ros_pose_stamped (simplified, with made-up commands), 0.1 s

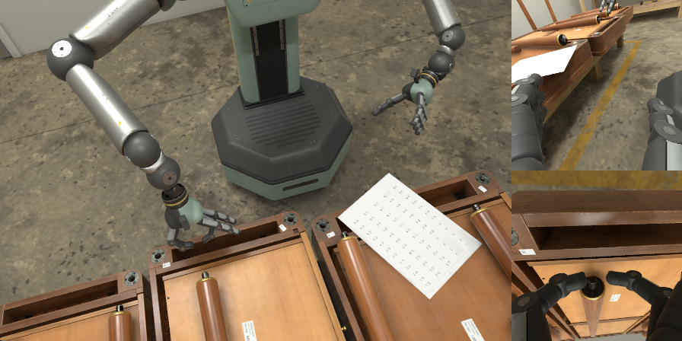R 588 -370 153, 35 9 -93, -9 99 6, 21, tips 0 -20 129, 23 103 129, 0 18 131, -23 103 129. L 344 287 138, 50 -83 -27, -86 -42 -29, 126, tips 0 76 145, 23 -74 147, 0 -74 147, -23 -74 147. Camera 1102 -247 1103, -59 6 -81, 24 96 -10
right_pose: {position: {x: 0.5882, y: -0.3700, z: 0.1532}, orientation: {x: -0.040, y: 0.982, z: 0.039, w: 0.182}}
right_gripper: {position: 0.0212}
right_thumb: {thumb_x: 0.0000, thumb_y: -0.0205, thumb_z: 0.1293}
right_index: {index_x: 0.0230, index_y: 0.1025, index_z: 0.1291}
right_middle: {middle_x: 0.0000, middle_y: 0.0184, middle_z: 0.1308}
right_ring: {ring_x: -0.0230, ring_y: 0.1026, ring_z: 0.1291}
left_pose: {position: {x: 0.3437, y: 0.2869, z: 0.1383}, orientation: {x: 0.625, y: -0.494, z: 0.566, w: 0.213}}
left_gripper: {position: 0.1261}
left_thumb: {thumb_x: 0.0000, thumb_y: 0.0758, thumb_z: 0.1449}
left_index: {index_x: 0.0230, index_y: -0.0741, index_z: 0.1465}
left_middle: {middle_x: 0.0000, middle_y: -0.0741, middle_z: 0.1465}
left_ring: {ring_x: -0.0230, ring_y: -0.0741, ring_z: 0.1465}

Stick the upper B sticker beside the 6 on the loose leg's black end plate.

right_pose: {position: {x: 0.5861, y: -0.3167, z: 0.1634}, orientation: {x: -0.062, y: 0.980, z: 0.037, w: 0.183}}
right_gripper: {position: 0.0216}
right_thumb: {thumb_x: 0.0000, thumb_y: -0.0203, thumb_z: 0.1292}
right_index: {index_x: 0.0230, index_y: 0.1020, index_z: 0.1297}
right_middle: {middle_x: 0.0000, middle_y: 0.0181, middle_z: 0.1306}
right_ring: {ring_x: -0.0230, ring_y: 0.1020, ring_z: 0.1297}
left_pose: {position: {x: 0.3439, y: 0.2868, z: 0.1382}, orientation: {x: 0.624, y: -0.494, z: 0.567, w: 0.212}}
